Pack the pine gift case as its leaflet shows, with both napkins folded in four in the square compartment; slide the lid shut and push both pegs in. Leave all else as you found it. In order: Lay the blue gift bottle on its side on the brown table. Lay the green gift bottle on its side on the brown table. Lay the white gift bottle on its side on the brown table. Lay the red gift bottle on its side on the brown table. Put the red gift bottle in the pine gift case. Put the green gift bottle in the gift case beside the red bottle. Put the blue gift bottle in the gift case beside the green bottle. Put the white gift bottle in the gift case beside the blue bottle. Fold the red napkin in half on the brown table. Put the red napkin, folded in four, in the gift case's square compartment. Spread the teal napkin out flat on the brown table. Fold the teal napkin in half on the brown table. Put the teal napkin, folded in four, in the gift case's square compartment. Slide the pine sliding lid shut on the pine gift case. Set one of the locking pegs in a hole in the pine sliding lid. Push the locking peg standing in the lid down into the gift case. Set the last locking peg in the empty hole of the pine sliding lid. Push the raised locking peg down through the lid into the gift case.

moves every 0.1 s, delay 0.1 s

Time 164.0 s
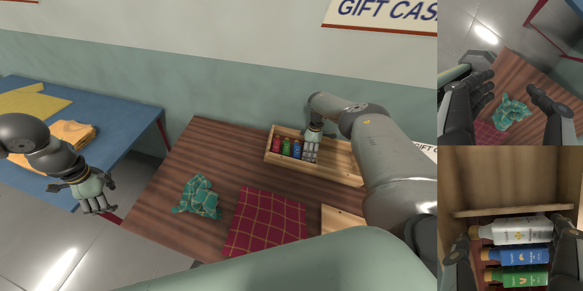C550 R622669388519598493467499406126t500422643i523577645m500577645r477571647e591567327 L407629303499600500479500598056t500538645i523464646m500464646r477464646e363528252 E488550

R497502495501500502500
R496500494502500504500
R499499494503500509500
R501500496505500512500
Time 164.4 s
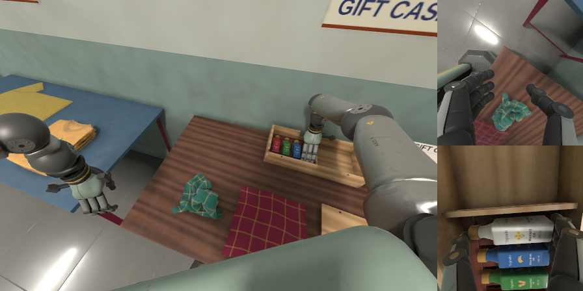C550 R622671387516598494467499406126t500421643i523577645m500576645r477572647e594567325 L407629303499600500479500598056t500538645i523464646m500464646r477464646e363528252 E488550

R503502498504500510500
R504504499502500505500
hold
Rm500488505
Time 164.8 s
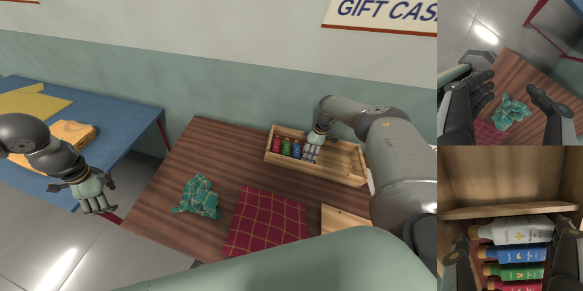C550 R622671388503600498467499406126t500422643i523577645m500577645r477572647e599567324 L407629303499600500479500598056t500538645i523464646m500464646r477464646e363528253 E488550

hold
hold
R503498498500499499500
R502493498499499497500
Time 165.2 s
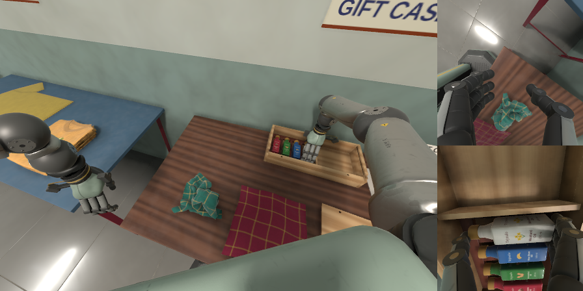C550 R622671388503600498467499406126t500422643i523577645m500577645r477572647e600567323 L407629303500600500479500598056t500538645i523464646m500464646r477464646e363528253 E488550

R501486499499500495500
R498478499499500494500
R498475498498500493500
R498476498497500493500
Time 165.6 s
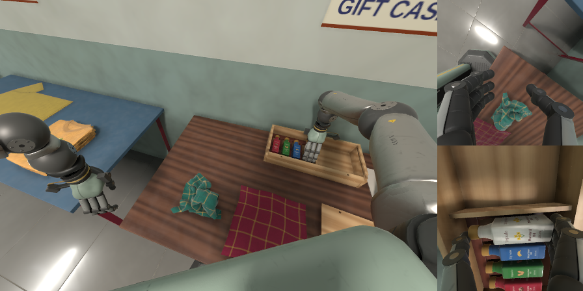C550 R622666387510599496467500405126t500421643i523576645m500577645r477572647e600562323 L407629303499600500479500598056t500538645i523464646m500464646r477464646e362528252 E488550

R498480498498500494500
R498485498498500496500
R500492498499500498500
R499496499
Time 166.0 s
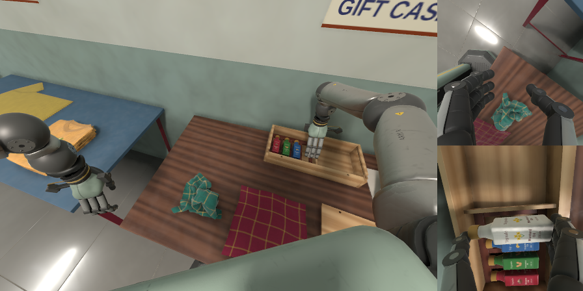C550 R622658387518598493467500406126t500421643i523576645m500576645r477572647e600558324 L407629303499600500479500598056t500538645i523464646m500464646r477464646e363528252 E488550

hold
hold
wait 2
R499499498
R499499497
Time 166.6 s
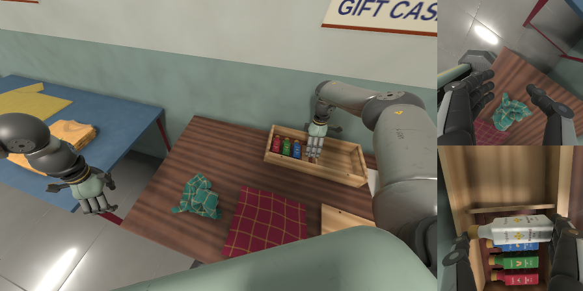C550 R622657388519598493467500405126t500421643i523576645m500576645r477572647e599557324 L407629303499600500479500598056t500538645i523464646m500464646r477464646e363528252 E488550

hold
hold
hold
R499503499500500501500
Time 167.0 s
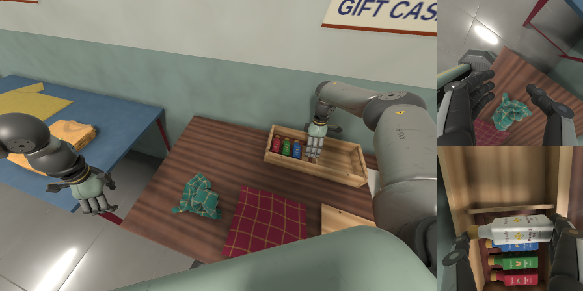C550 R622658387519598493467500405126t500421643i523576645m500576645r477572647e600557324 L407629303499600500479500598056t500538645i523464646m500464646r477464646e363528252 E488550

R499508499500501502500
R499512498501501503500
R499514498502500503500
R500515499501500503500
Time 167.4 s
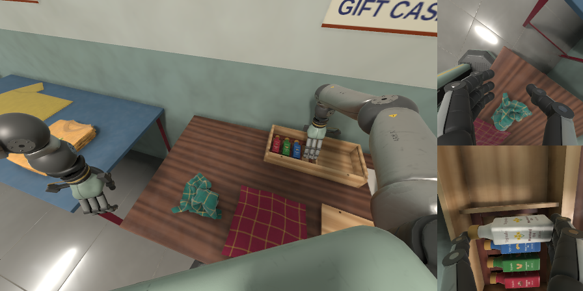C550 R622661387516598493467499406126t500421643i523576645m500576645r477572647e599560324 L407629303499600500479500598056t500538645i523464646m500464646r477464646e363528252 E488550

R500514500
R499512501
R499509499
R499506498
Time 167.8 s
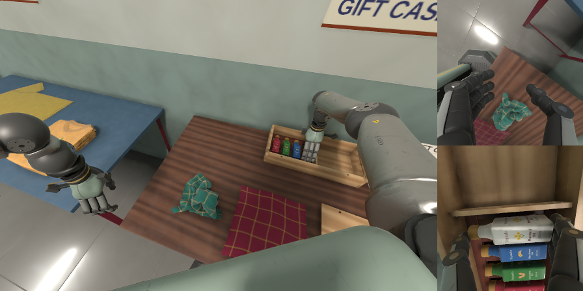C550 R621669388513599494467499406126t500421643i523576645m500576645r477572647e594566326 L407629303499600500479500598056t500538645i523464646m500464646r477464646e363528252 E488550

R500504497
R497502495501500501500
R496500494502500504500
R499499495504500509500
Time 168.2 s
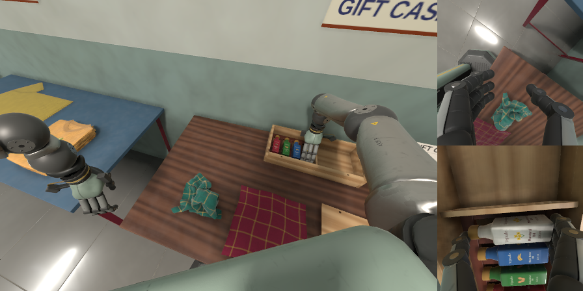C550 R621671387512599495467499406126t500421643i523576645m500576645r477572647e595567325 L407629303499600500479500598056t500538645i523464646m500464646r477464646e363528252 E488550

R502499496505500513500
R503501497504500510500
R502502499502500505500
hold
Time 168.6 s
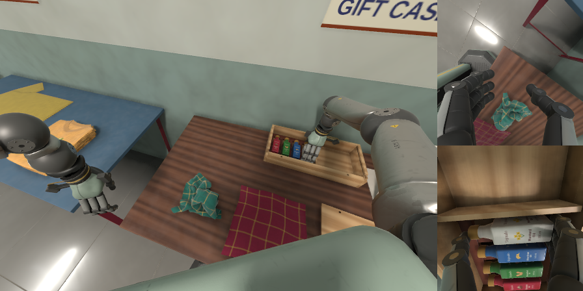C550 R621672387498600500467499406126t500421643i523576645m500576645r477572647e602566321 L407629303499600500479500598056t500538645i523464646m500464646r477464646e362528252 E488550

hold
R500498498
R500498498
R500498498
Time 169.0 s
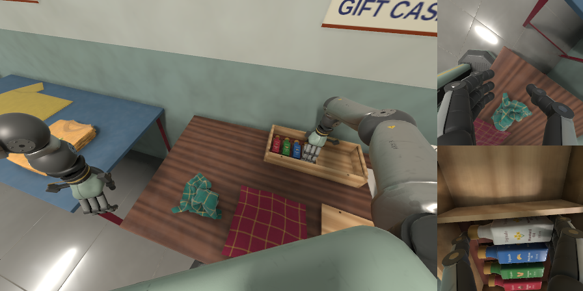C550 R622672387497600500467499406126t500421643i523576645m500576645r477572647e602567321 L407629303499600500479500598056t500538645i523464646m500464646r477464646e363528252 E488550

Rt500510504i500494502m500492503
R499499498t500503502i500498501m500497501
R499500498t500499500i500501500m500501500
Rr500501500
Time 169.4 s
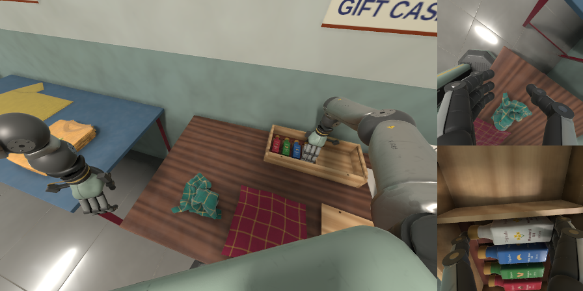C550 R622673387497600500467499406126t500420642i523577645m500577645r477572647e602568321 L407629303499600500479500598056t500538645i523464646m500464646r477464646e363528252 E488550

Ri500501499m500501499r500502500
R500498498t500499500
R500497498t500498499i500503498m500503498r500503499
R499490498t500494496i500506496m500506496r500507496
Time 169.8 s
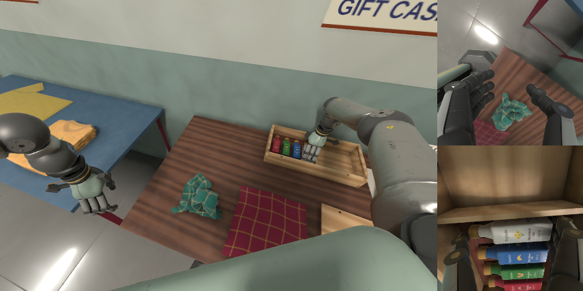C550 R622673387497600500467499406126t500418642i523578644m500578644r477574647e601568321 L407629303499600500479500598056t500538645i523464646m500464646r477464646e363528252 E488550

R499482498t500497498m500505497r500507496
R499474498t500499499i500503499m500502499
R499467497i500500501
R497464497i500498501m500499501
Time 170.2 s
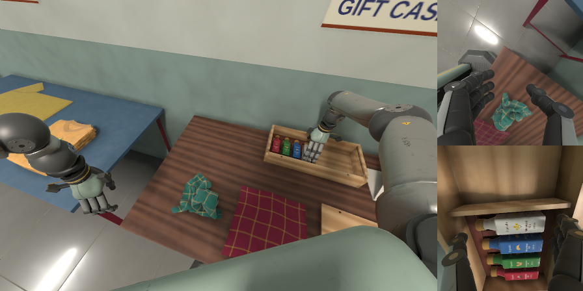C550 R622665387497600500467499406126t500416640i523584641m500583641r477581643e605563320 L407629303499600500479500598056t500538645i523464646m500464646r477464646e363528252 E488550

R494466494500499500500
R482472486500496500500
R469478478500494500500t500501500
R461482472500492500500
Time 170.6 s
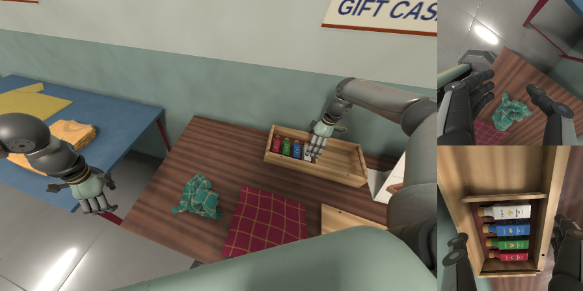C550 R617652384497600501470500405126t500416640i523581642m500582642r477581643e613554314 L407629303499600500479500598056t500538645i523464646m500464646r477464646e363528252 E488550

R458485470500491500500
R457486470500491500500
R457487470500491500500
R458487470499491500500
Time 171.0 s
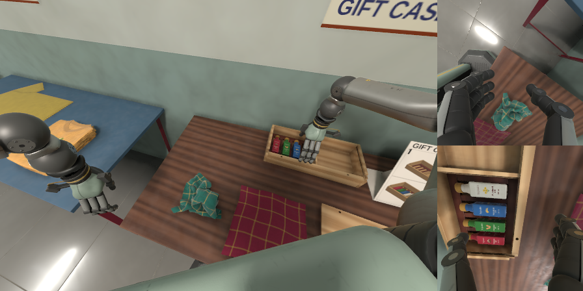C550 R599646372498600501483501402126t500417640i523581642m500582642r477581643e623550305 L407629303499600500479500598056t500538645i523464646m500464646r477464646e363528252 E488550

R459487470499492500500e501494497
R457487470500492500500e499489500
R458487470500491500500e498489502
R459487470499491500500e495489506
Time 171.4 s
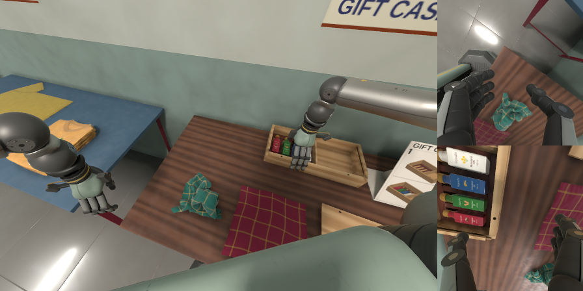C550 R581640359499600501495501400126t500417640i523581642m500582642r477581643e625547302 L407629303499600500479500598056t500538645i523464646m500464646r477464646e363528252 E488550

R459488470499491500500e492488509
R459488470499491500500e490487511
R459487470499491500500e484485515
R459486470499491500500e481483517
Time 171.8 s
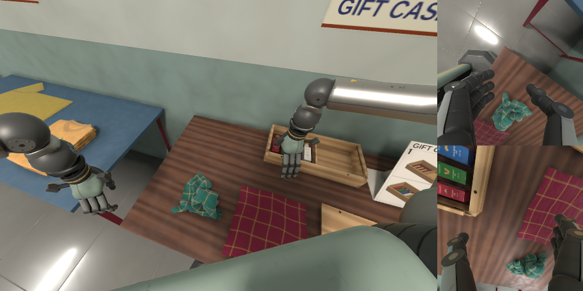C550 R564635347499600500509500400126t500417640i523581642m500582642r477581643e623542305 L407629303499600500479500598056t500538645i523464646m500464646r477464646e363527252 E488550

R460487470500492500500e481485517
R466490475500493500500e480486516
R475492481499494500500e482484513
R487495489499497500500e488489508
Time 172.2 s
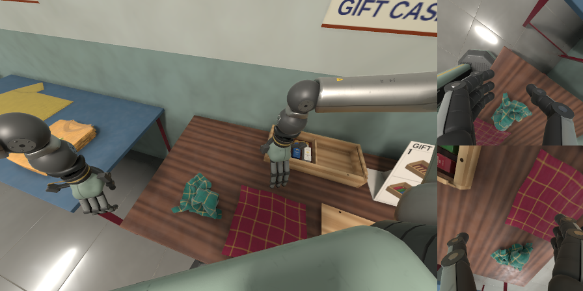C550 R548630336500600500520500402126t500417640i523581642m500582642r477581643e615535312 L407629303499600500479500598056t500538645i523464646m500464646r477464646e363527253 E488550

R496498496
hold
R501500499
hold
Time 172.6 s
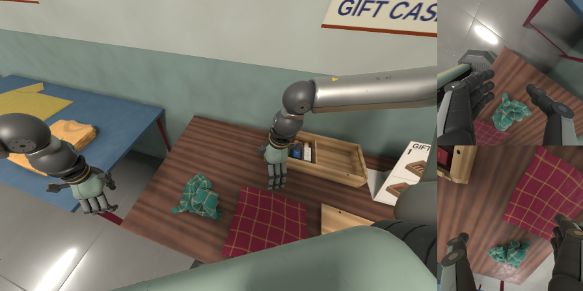C550 R546630334500600500522500402126t500417640i523581642m500582642r477581643e612533314 L407629303499600500479500598056t500538645i523464646m500464646r477464646e363528252 E488550

B498499494
B494496482
B488494467
B483491453
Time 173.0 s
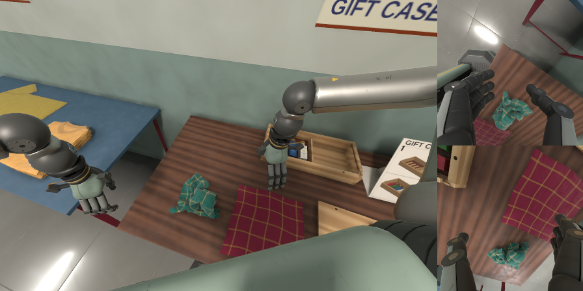C550 R546630334501600500522499402126t500417640i523581642m500582642r477581643e612533315 L407629303500600500479500598056t500538645i523464646m500464646r477464646e363528251 E488550

B479489442
B476488435
B474487429
B473487427
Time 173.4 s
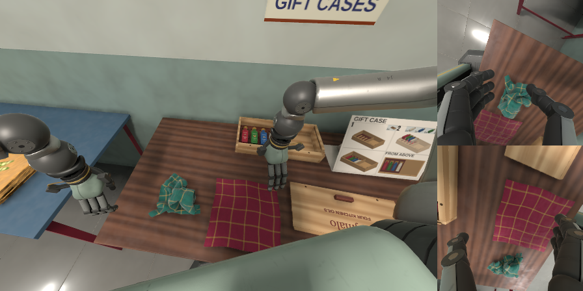C550 R546630334500600500522500402126t500417640i523581642m500582642r477581643e609533317 L407629303499600500479500598056t500538645i523464646m500464646r477464646e361528249 E488550

B473487426
B474488430
B477489437
B480490445
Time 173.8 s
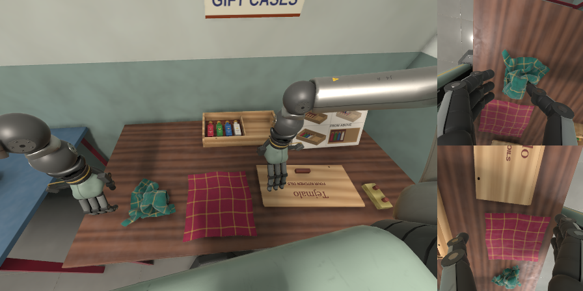C550 R546630334500600500522500402126t500417640i523581642m500582642r477581643e608533317 L407629303499600500479500598056t500538645i523464646m500464646r477464646e361528250 E488550

B485492456
B490494471
B495497485
hold
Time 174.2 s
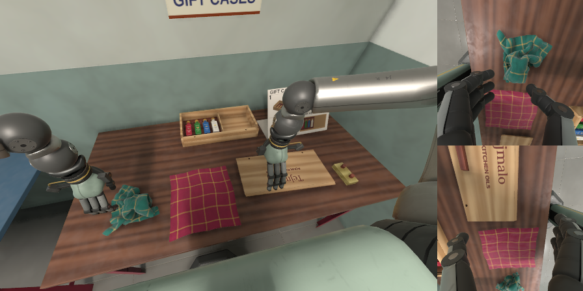C550 R545630334500600500522500402126t500417640i523581642m500582642r477581643e610533315 L406629303499600500479500598056t500538645i523464646m500464646r477464646e362528253 E488550

hold
hold
hold
hold
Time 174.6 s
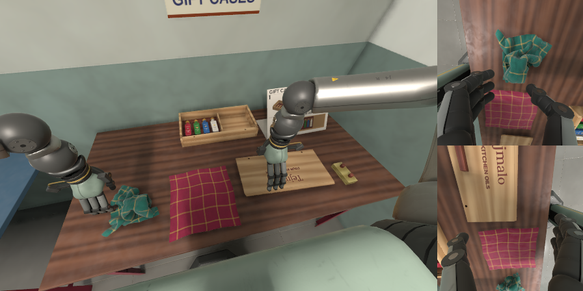C550 R546630334500600500522500402126t500417640i523581642m500582642r477581643e613533313 L407629303500600500479500598056t500538645i523464646m500464646r477464646e364528252 E488550

hold
hold
hold
hold
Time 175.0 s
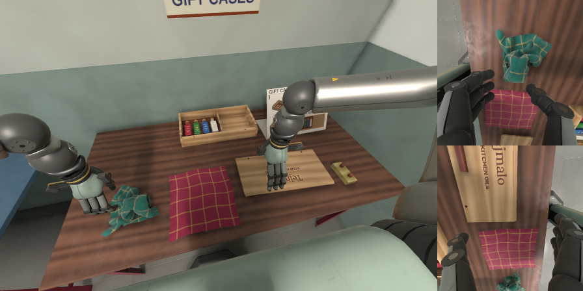C550 R546630334500600500522500402126t500417640i523581642m500582642r477581643e612533314 L407629303499600500479500598056t500538645i523464646m500464646r477464646e363528253 E488550

Rt500500501
Rt500502502i500498502m500497502r500498501
Rt500505503i500495503m500494503r500495502
Rt500507504i500493504m500493504r500493504
Rt500506503
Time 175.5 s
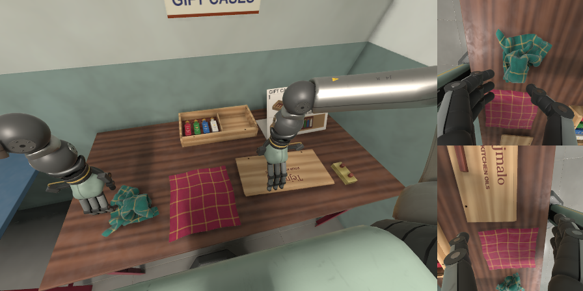C550 R546630334500600500522500402126t500418642i523580643m500580644r477580643e612533314 L407629303499600500479500598056t500538645i523464646m500464646r477464646e363528253 E488550

Rm500497502
hold
hold
R499500499i500499500m500499500 L502500499
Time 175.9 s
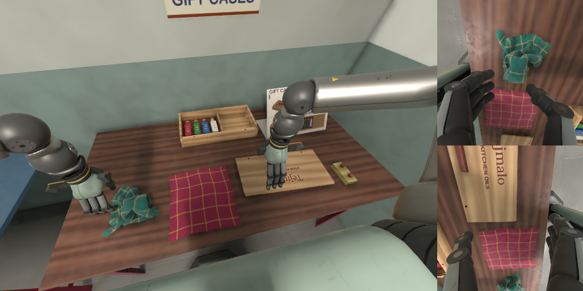C550 R546630334500600500522500402126t500424645i523574646m500575647r477574647e612533313 L407629303499600500479500598056t500538645i523464646m500464646r477464646e363528252 E488550

R493506497t500504500i500495500m500496500r500496500 L510506501
R484514496t500507500i500492500m500492500r500492500 L521514504e508508524
R475522496t500510500i500490500m500490500r500490500 L532522507e513514536
R469528495499500500500t500511500i500490500m500490500r500490500 L540528510
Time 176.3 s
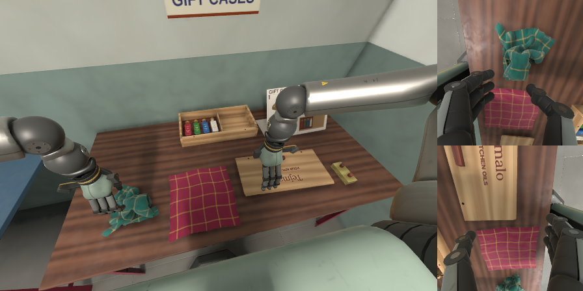C550 R541634333500600500522500402121t500429645i523567647m500568647r477568647e609534317 L413633305499600500479500598056t500538645i523464646m500464646r477464646e364529258 E488550

R466531494t500509500i500490500m500490500r500490500 L543530510500499499500
R466530493t500508500i500490500m500490500r500490500 L544530509
R467529493t500506500i500489500m500489500r500489500 L544529508
R467529492t500506499i500489500m500489499r500489499 L544529508500500499500
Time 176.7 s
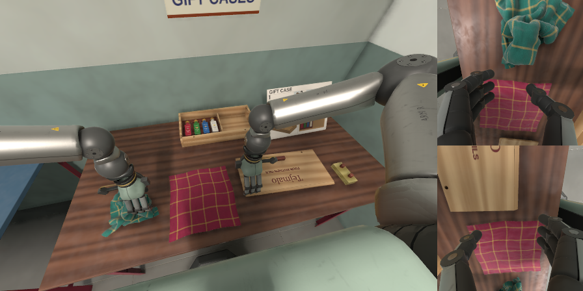C550 R528646331501600499522499402100t500439645i523557647m500557647r477557647e593540327 L429645308500600499478501598056t500538645i523464646m500464646r477464646e375536276 E488550

R467531493500500500500t500507499i500488500m500489499r500489499e460520515 L544530509e537520538
R470532495t500508500i500488500m500489500r500489500e462522512 L541531509
R480531496t500509500i500490500m500489500r500489500e473521508 L531532506500500500500
R490528497t500510500i500495500m500495500r500495500 L519531503
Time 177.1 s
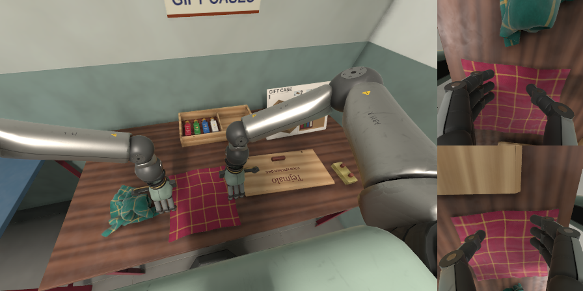C550 R513661328501600499522498402077t500447645i523541647m500542646r477542646e576548333 L449660313500600498478502598056t500538645i523464646m500464646r477464646e390544293 E488550

R496523498500500501500t500510500i500496500m500496500r500496500 L509527501
R499518498t500510500i500498500m500498500r500498500 L502521499
R500509499t500499500i500499500 L500511499
Rt500504500i500496500m500496500r500496500
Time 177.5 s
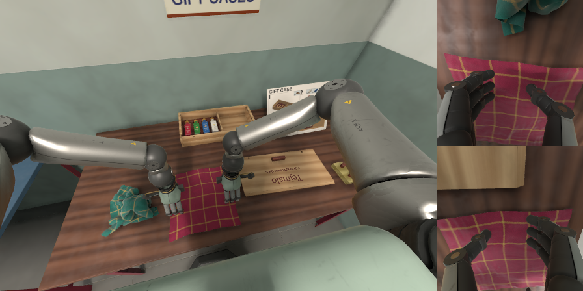C550 R511671327500600498522498402061t500458645i523536647m500537646r477537646e572555334 L452671314500600498478502598056t500538645i523464646m500464646r477464646e396554297 E488550

Rt500502500i500499500m500499500r500499500
Rt500505500
Rt500502500i500500499m500499500r500499500
Rt500506499i500497500m500497500r500497500
R501499500t500502500i500501500m500501500r500501500 L499499499
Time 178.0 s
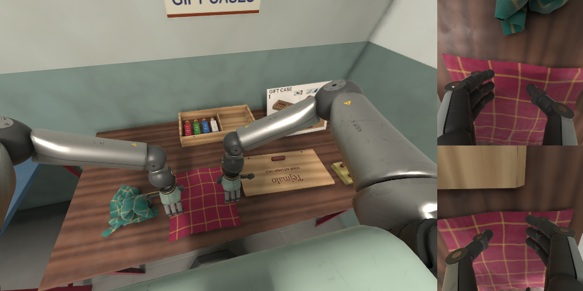C550 R511671328500600499522499402057t500460645i523535646m500535646r477535646e572556334 L453671314500600499478501598056t500538645i523464646m500464646r477464646e397554297 E488550

hold
Rr500502500
hold
hold
R501505499 L500506499
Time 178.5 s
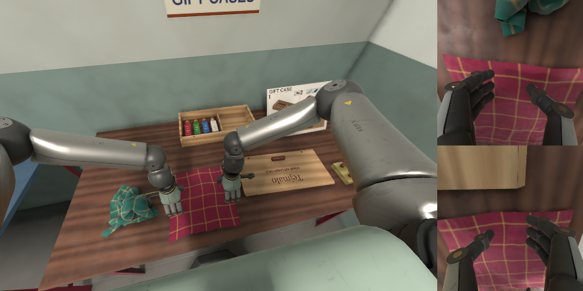C550 R511671328500600499522499402056t500462645i523536646m500536646r477536646e572556334 L452671314500600499478501598056t500538645i523464646m500464646r477464646e396554297 E488550

R501512499 L500512499
R500514499 L500514498
R500512499 L500512499
R500510499 L500510499
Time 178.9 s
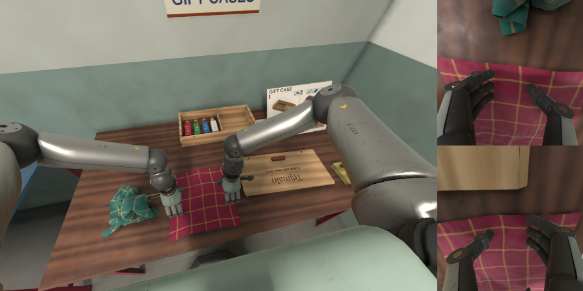C550 R511676328500600498522498402056t500462645i523536646m500536646r477536646e572559334 L452676314500600498478502598056t500538645i523464646m500464646r477464646e397557298 E488550

R500507499 L500507499500499500500e499511498
R500504499 L500504499e497510497
R500502499 L500505498e497510497
R500501500
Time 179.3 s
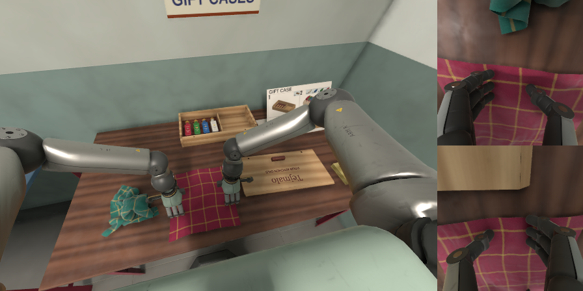C550 R511679328500600499522499403056t500462645i523536646m500536646r477536646e571561334 L452678315500600499477501597055t500537645i523464646m500464646r477464646e397561297 E488550

hold
hold
R500501499t500502500i500499500m500498500r500498500 L499503498t500499500i500501500m500501500r500501500
R500502499t500505500i500495500m500495500r500495500 Lt500495500i500505500m500505500r500505500
L500502498
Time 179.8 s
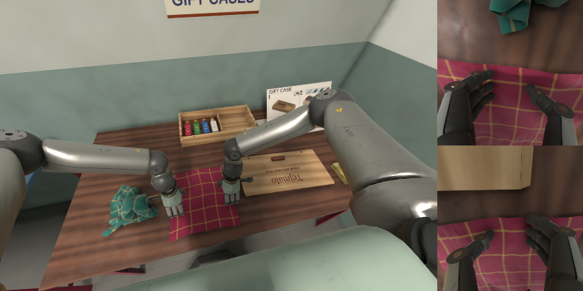C550 R511679328500600499522499402055t500463645i523536646m500536646r477536646e571562334 L452678315500600499477501597055t500537645i523464646m500464646r477464646e396562297 E488550

Rt500505500i500495500m500495500r500495500 Lm500505500r500505500
Rt500505500i500495500m500495500r500495500 Lt500495500i500504500m500505500r500505500
Rt500505500i500495500m500495500r500495500 Li500504500m500505500r500505500
Rt500505500i500495500m500495500r500495500 Lt500496500i500504500m500505500r500505500
